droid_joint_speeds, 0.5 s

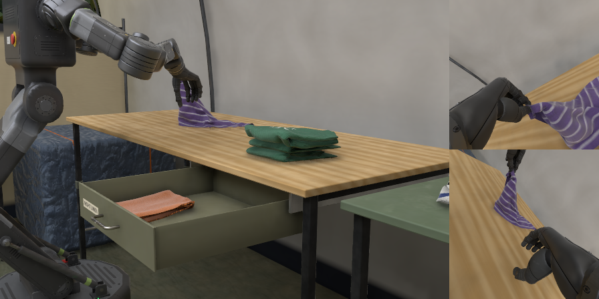R joints 36 59 -49 123 45 -52 27, 439 -184 909, 15 9 -98, 84 51 17, 50, tips 15 14 124, 21 79 125, 4 80 125, -13 80 121, -28 82 109. L joints 75 35 -85 107 12 -83 87, 580 129 991, 45 8 -89, -88 -16 -45, 0, tips 15 -40 125, 22 -52 126, 4 -44 124, -13 -47 122, -28 -49 109. Torso joints 322. Base. Camera -439 -1795 1062, 54 83 -18, 84 -55 0

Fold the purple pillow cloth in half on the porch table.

[0.01, -0.14, -0.02, 0.03, -0.15, -0.15, 0.13, 0.48, 0.000, 0.000, 0.000, 0.000, 0.000, 0.000, 0.000, 0.000, 0.000, 0.000, 0.000, 0.000, 0.000, 0.000, 0.000, -0.08, 0.25, -0.05, 0.14, 0.04, 0.17, 0.01, 1.00, 0.000, 0.000, 0.000, 0.000, 0.000, 0.000, 0.000, 0.000, 0.000, 0.000, 0.000, 0.000, 0.000, 0.000, 0.000, 0.000, 0.000, 0.000, 0.000]
